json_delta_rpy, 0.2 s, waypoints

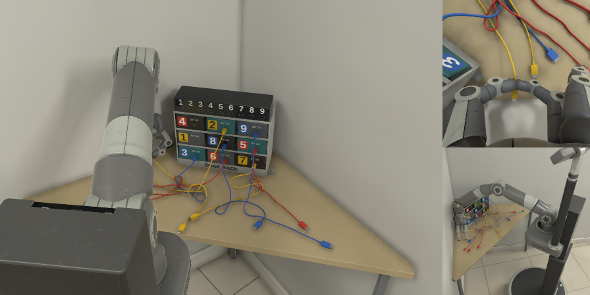R 730 150 56, -5 -3 -100, -57 82 1, 0, tips 0 -12 158, 30 111 168, 0 7 160, -30 111 167. Base. Camera -419 -239 955, 80 10 -59, 12 -99 -1

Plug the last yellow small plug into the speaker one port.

{"arm": {"position": {"x": -29.3, "y": -1.9, "z": 25.8}, "rotation": {"roll": 1.2, "pitch": -2.9, "yaw": -11.0}, "thumb": {"thumb_x": 0.0, "thumb_y": 9.0, "thumb_z": -5.0}, "index": {"index_x": 0.0, "index_y": 4.1, "index_z": -3.5}, "middle": {"middle_x": 0.0, "middle_y": -14.0, "middle_z": -9.0}, "ring": {"ring_x": 0.0, "ring_y": -3.2, "ring_z": 1.8}}}
